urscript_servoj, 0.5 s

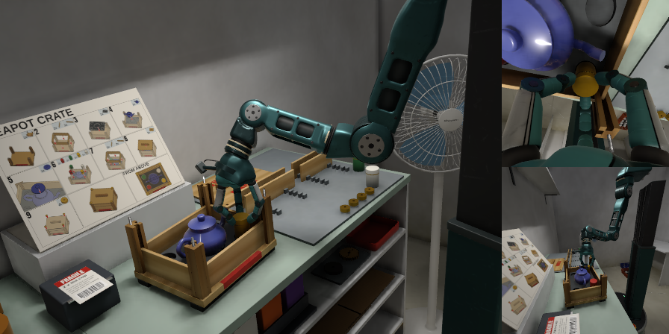R joints -41 12 98 31 -83 132, 349 309 111, 0 0 -100, 6 -100 0, 32, tips 0 -24 151, 21 12 151, -21 12 151. Torso joints 838. Base. Camera -505 752 619, 81 -46 -37, -53 -84 -11
servoj([-0.7162, 0.2033, 1.7145, 0.5386, -1.4571, 2.2954])
rq_move(200)
set_thumb([0.000, -0.024, 0.151])
set_index([0.021, 0.012, 0.151])
set_middle([-0.021, 0.012, 0.151])
set_torso([0.838])
set_base([0.000, 0.000, 0.0000])

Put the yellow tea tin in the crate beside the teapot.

servoj([-0.7165, 0.2012, 1.6855, 0.5404, -1.4304, 2.2794])
rq_move(197)
set_thumb([0.000, -0.026, 0.151])
set_index([0.023, 0.013, 0.152])
set_middle([-0.022, 0.013, 0.152])
set_base([0.000, 0.000, 0.0001])
